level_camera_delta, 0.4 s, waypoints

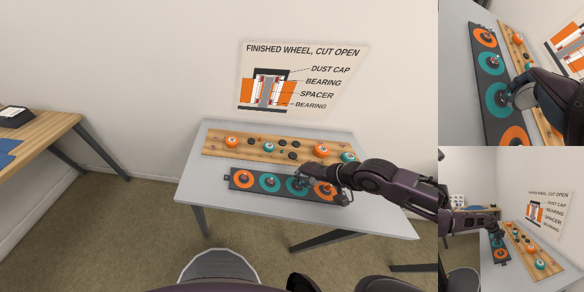R 282 466 239, 0 100 0, -57 -1 82, 2, tips 12 32 104, 20 50 106, 5 43 104, -9 36 47, -18 35 43. Base. Camera 1362, 0 75 66, 100 0 0

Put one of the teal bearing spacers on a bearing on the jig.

R500501500500500500503t500498500i500502500m500502501r500500500l500500500 B500500500
